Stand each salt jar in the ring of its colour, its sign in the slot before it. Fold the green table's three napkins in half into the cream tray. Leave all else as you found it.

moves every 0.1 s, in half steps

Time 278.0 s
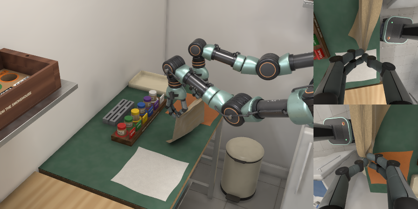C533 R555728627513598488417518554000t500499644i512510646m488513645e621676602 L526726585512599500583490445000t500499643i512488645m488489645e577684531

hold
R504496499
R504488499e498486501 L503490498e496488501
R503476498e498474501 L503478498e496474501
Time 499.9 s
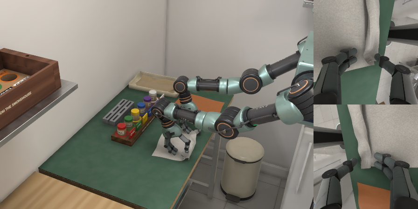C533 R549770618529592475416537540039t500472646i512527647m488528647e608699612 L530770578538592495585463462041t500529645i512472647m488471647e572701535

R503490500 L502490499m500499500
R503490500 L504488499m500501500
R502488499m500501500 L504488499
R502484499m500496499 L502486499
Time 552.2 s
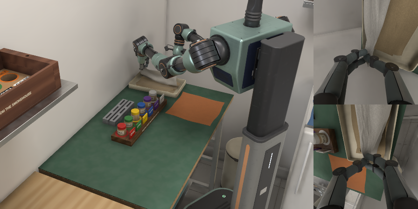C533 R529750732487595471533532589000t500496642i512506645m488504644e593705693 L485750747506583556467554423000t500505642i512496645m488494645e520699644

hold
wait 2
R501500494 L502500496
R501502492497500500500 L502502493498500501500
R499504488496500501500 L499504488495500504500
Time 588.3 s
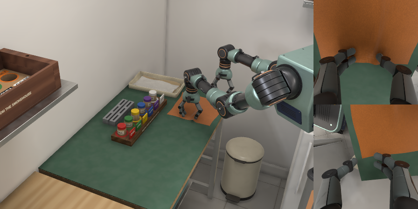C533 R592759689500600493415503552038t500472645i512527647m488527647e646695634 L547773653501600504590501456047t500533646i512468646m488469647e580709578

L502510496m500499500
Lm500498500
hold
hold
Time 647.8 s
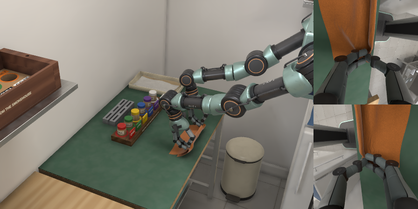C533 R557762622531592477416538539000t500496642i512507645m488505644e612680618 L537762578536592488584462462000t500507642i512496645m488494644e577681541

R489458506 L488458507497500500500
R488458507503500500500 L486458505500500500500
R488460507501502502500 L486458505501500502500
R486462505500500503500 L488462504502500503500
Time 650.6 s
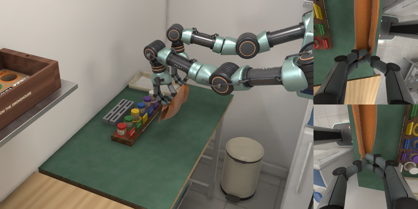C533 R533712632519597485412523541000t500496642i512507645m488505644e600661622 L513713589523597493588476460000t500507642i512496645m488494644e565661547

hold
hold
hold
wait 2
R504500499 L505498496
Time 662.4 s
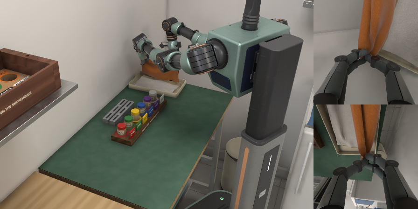C533 R531743738518597484534509594000t500496642i512507645m488504644e581691695 L487743753510576564474564428000t500507642i512496645m488494644e517691644

hold
hold
hold
R506498501501500502500 L502496496
R508498504504500505500 L503496498503502500500
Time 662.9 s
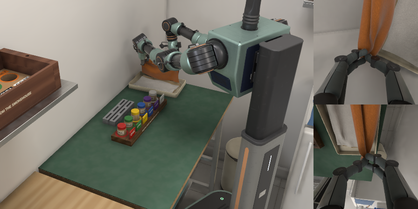C533 R531743738517597484534509594000t500496642i512507645m488504644e581691695 L487744753510576564474564428000t500507642i512496645m488494644e517691644

R509498506505498506500 L506498501
R510500507506498508500 L506500501506500501500
R508500507507498510500 L506500501506500501500
R508500504507498510500 L506502498506500501500
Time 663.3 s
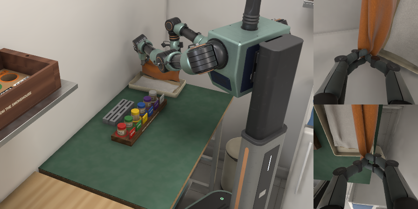C533 R533744740513598488533507594000t500496642i512507645m488504644e584697693 L487744754510575566473566430000t500507642i512496645m488494644e517691644

R505498504506498508500 L504500499504502499500
R507500502506498508500 L505504496504502499500
R506500501507498510500 L502504496506500501500
R504500499507498510500 L504506495506500501500
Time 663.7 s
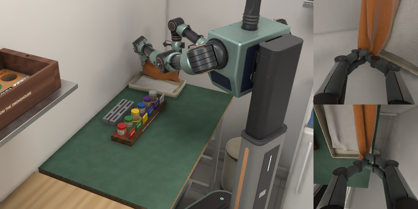C533 R533744742506600493531505595000t500496642i512507645m488504644e586702691 L488745754510572568472568432000t500507642i512496645m488494644e517693643

R503500498507500510500 L504504495
R503502498506500508500 L502504496506500501500
R502506496502498506500m500488494 L502508493
R501510494 L501512492
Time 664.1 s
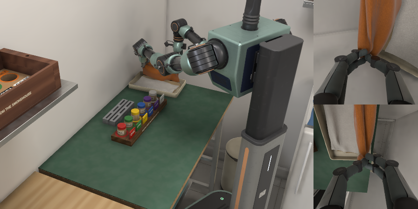C533 R533745741500600497530503595000t500496642i512507645m488504644e588706688 L488747754510570570472570434000t500507642i512496645m488494644e517695642

R500512493498500501500 L501512492498500501500
R499512488496502501500 L500514490497500502500
R496512485493502500500 L499510486494500502500
R498508484493500500500 L497506482491500502500
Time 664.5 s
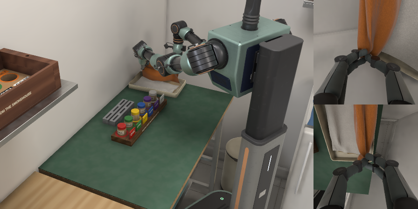C533 R533748740500600494530506595000t500496642i512507645m488504644e588707688 L487750753510572569471568433000t500507642i512496645m488494644e517695642

R497504487494500502500 L498502484491500502500
R497502487 L499500486492500503500
hold
R501498494498500501500
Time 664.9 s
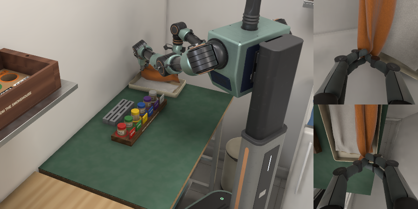C533 R532749738499600491530509595000t500497642i512507645m488504644e588707687 L486751751508575565471564429000t500507642i512496645m488494644e517695642

hold
hold
hold
L502496496
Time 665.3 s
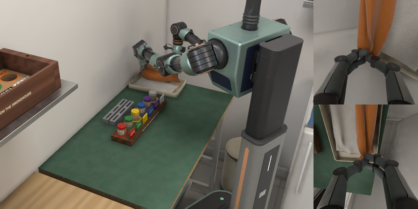C533 R532749738498600491530509595000t500497642i512507645m488504644e588707688 L486751751508575565471564429000t500507642i512496645m488494644e517695642

hold
R502498499
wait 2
R502496499
hold
R501498494 L502496493
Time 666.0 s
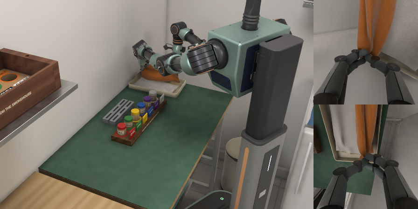C533 R532748738498600491530509595000t500497642i512507645m488504644e588707688 L486751751508575565471564429000t500507642i512496645m488494644e517695642

R498500491497500500500 L500498490499500498500
R497500487496502501500 L499498486497500500500
R497498487494502502500 L499498486
R496500485494502502500 L499500486496498501500
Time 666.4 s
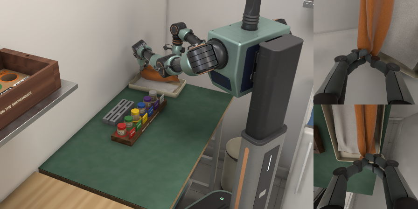C533 R531749736498599488531512594000t500497642i512507645m488504644e588707687 L486751749509576564471564429000t500507642i512496645m488494644e517697641

R497500487493500500500 L498500484
R496500485493500500500 L496498485497500500500
R496502485494500502500 L498500484
R496502485494500502500 L498500484498500501500
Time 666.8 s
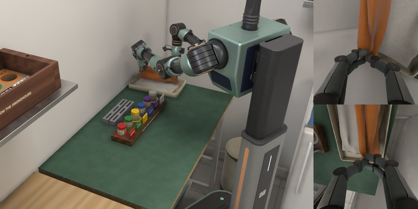C533 R530749733497599483531517594000t500497642i512507646m488504644e588706688 L485752747509578562471562427000t500507642i512496645m488494644e517698640

R497502487494500502500 L498502484
R497502487494500502500 L499502486
R497504487494502502500 L497502487
R496504485494502502500 L496502485
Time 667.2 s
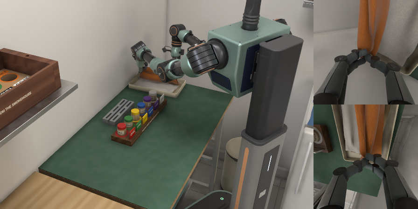C533 R529750731496598479531521593000t500497642i512507646m488504644e588706688 L484753744508578562471561426000t500507642i512496645m488494644e518701638

R496504485494500502500 L496502485501500502500
R497506487496500501500 L497504487
R499506486494500499500 L500506487500502500500
R497506487494500499500 L499504488
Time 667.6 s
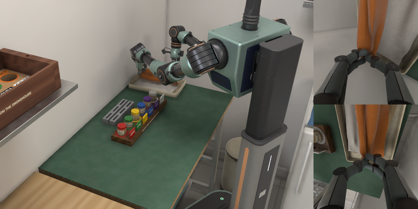C533 R528752728495597475532525592000t500497642i512507646m488504644e588706688 L483754742508578562470561427000t500507642i512496645m488494644e518704636

R499506488496500501500 L499504488
R498506491496502501500 L500504490
R500504493 L501502492
R501500494498500501500 L501500494
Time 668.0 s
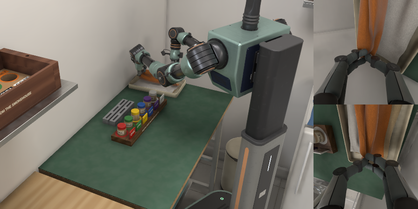C533 R527753727495596472532528590000t500497642i512507646m488504644e588706688 L483755741508578562470561427000t500507642i512496645m488494644e518705635

hold
hold
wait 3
L500498500
hold
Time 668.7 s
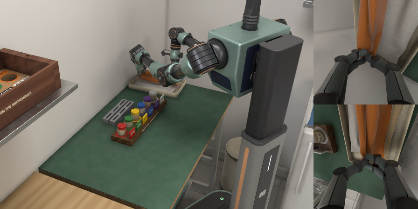C533 R527754726495596472532528591000t500497642i512507646m488504644e588706688 L482755741508578562470561427000t500507642i512496645m488494644e518705635

hold
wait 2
R503500498 L502498496
R502502496 L501500494498500501500
R501506494498500501500 L501502492497500502500
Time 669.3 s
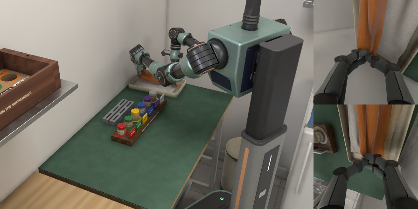C533 R527754726495596472532528591000t500497642i512507646m488504644e588706687 L482756741508578562470561427000t500507642i512496645m488494644e518705635

R500506493 L501504492494500502500
R501508492497500500500 L501504492
R501508492497500500500 L501504492496500501500
R500508493 L500504490495500504500
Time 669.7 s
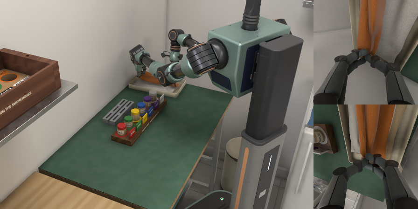C533 R527756725494595470532530590000t500497642i512507646m488504644e588707687 L482757739507580559470558425000t500507642i512496645m488494644e518705635

R501508494498500501500 L501504492495500504500
R501508494497500502500 L501504492494498502500
R502508493 L501506492494498502500
R500508493498500501500 L500506493
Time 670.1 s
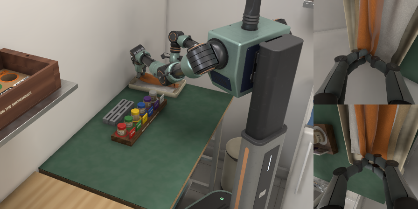C533 R527758724494595469531532589000t500497642i512507646m488504644e588707687 L481759738505583556469554422000t500507642i512496645m488494644e518704636

R500508493498498501500 L501506492496500501500
R500508493 L498506491494498502500
R500506493 L500504493494498502500
R501506494497500500500 L500504493
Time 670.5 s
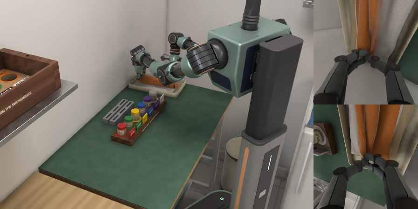C533 R526760723493594468530533589000t500497642i512507646m488504644e588707687 L481761737504585553469551420000t500507642i512496645m488494644e518704636

R501504494 L501502494498500501500
L501500494498500501500
hold
hold
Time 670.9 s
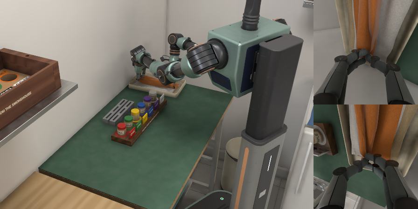C533 R526761723494594467530534589000t500497642i512507646m488504644e588707687 L481761736503585552469550419000t500506642i512496645m488494644e518704636

hold
R502498496 L502498496498500501500
R501500494498500501500 L501500494
R500504493 L501502494496500501500
R500506490496502501500 L501504492494500502500
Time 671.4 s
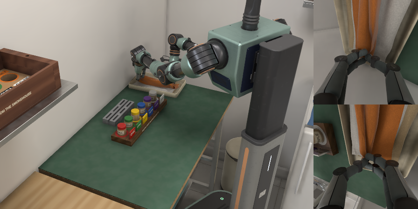C533 R526761722493594466530534589000t500497642i512507646m488504644e588707687 L480762736503586551469549419000t500506642i512496645m488494644e518703637

R499506488496502501500 L500502490494500502500
R499506488496502501500 L500504490494500502500
R499504488496500501500 L498504491494500502500
R499504488496500501500 L500504493494502502500
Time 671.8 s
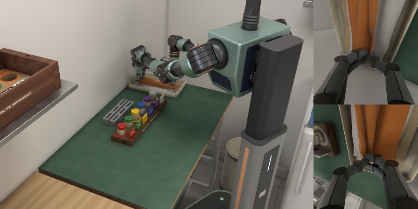C533 R525763720492593463531538587000t500497642i512507646m488504644e588707687 L480763734501588547468545416000t500506642i512496645m488494644e518702637

R499504488496502501500 L500504490492502503500
R499506488496502501500 L500502490492502503500
R499506488497502502500 L501502492494500502500
R500504490497500502500 L500502493494500502500
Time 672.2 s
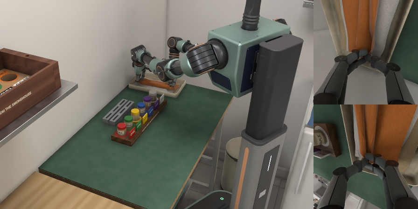C533 R524764718492591460532540586000t500497642i512507646m488504644e588707687 L479765733500590543466540415000t500506642i512496645m488494644e517700639

R500504490496500501500 L500504490494502502500
R500504490496502501500 L500502490494502502500
R500504490497502502500 L500502490494502502500
R501502492
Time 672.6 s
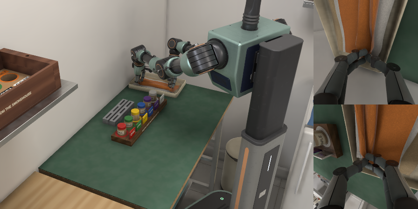C533 R524766716490590458532543584000t500497642i512507646m488504644e588707687 L479766732499592538465536413000t500506642i512496645m488494644e516698640

R501498494498500501500 L501498494498500501500
R500498497 L502498496
R502498499
hold
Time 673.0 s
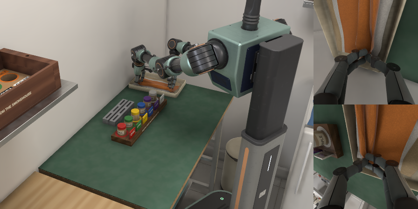C533 R523766716490590457532544584000t500497642i512507646m488504644e588707687 L479766732499593538465535413000t500506642i512496645m488494644e516697640

hold
R504494499502500499500 L503494498
R504492502 L503492498502500499500
R504490505502500499500 L504488499504500499500
R505488506504498499500 L506488501506500498500
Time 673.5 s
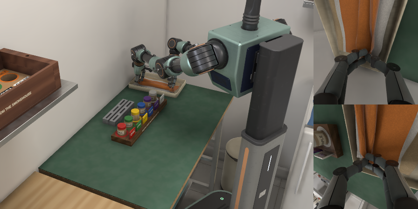C533 R524765717490590458532543584000t500497642i512507646m488504644e588707687 L479765732500592538465536413000t500506642i512496645m488494644e516698640

R506484508506498498500 L505486504506500498500
R508484507 L506484505508500497500
R506482508504500499500 L506484505508498497500
R507484510504500499500 L506484505509498498500
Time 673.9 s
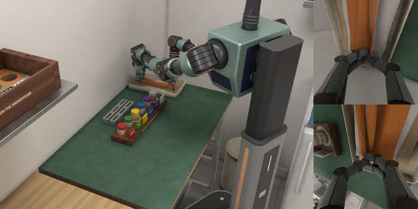C533 R525762719492592461532540586000t500497642i512507646m488504644e588707687 L480763734501590543466541415000t500506642i512496645m488494644e517700639

R506484508506500498500 L505484506507500500500
R507482510506500498500 L506486505508500497500
R506482508504498499500 L505484506508500497500
R506482508504498499500 L504486505506500498500
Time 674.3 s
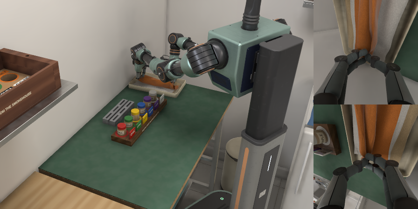C533 R526759721493593464532536588000t500497642i512507646m488504644e588707687 L481760736503588548467546417000t500506642i512496645m488494644e518701638

R505482506504500499500 L505484506506500498500
R505482506504502499500 L508484507506500498500
R505482506504502499500 L508484507506502498500
R505482506504500499500 L506484508506502498500
